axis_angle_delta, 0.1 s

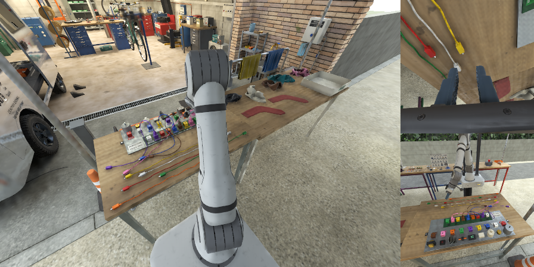R 543 -317 143, 3 -49 -87, 95 -25 18, 24. Base. Camera -7 105 708, 60 -39 -70, -54 -84 0

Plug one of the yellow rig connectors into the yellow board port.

position: -0.9 -0.5 -2.5; rotation: -0.77 0.46 0.44 10.1
base: 0.0 0.0 0.0
